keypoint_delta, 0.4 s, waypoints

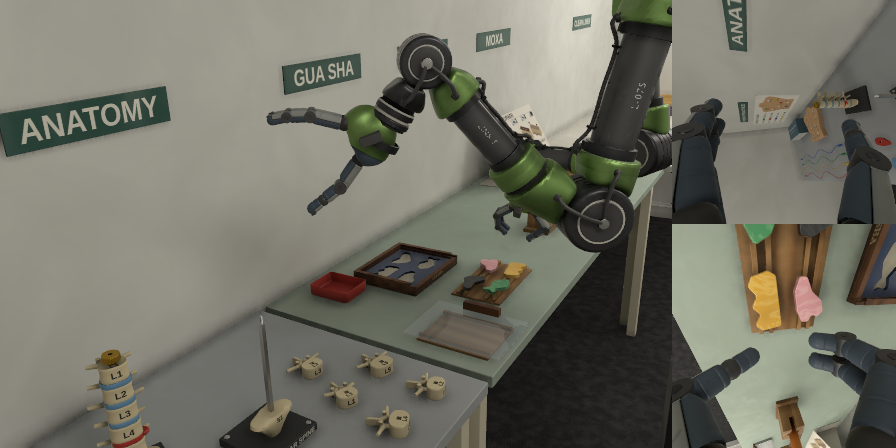R 451 614 1553, -14 96 26, -85 -25 46, 48, tips 0 -33 130, 12 32 131, -12 32 131. L -71 218 903, -95 32 3, 32 95 0, 126, tips 0 75 145, 12 -74 147, -12 -74 147. Base. Camera 722, -2 33 94, 100 6 0

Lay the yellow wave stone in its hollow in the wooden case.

R501500500503501497495498501t500500500i500500500m500500500 L500500500 B512497500
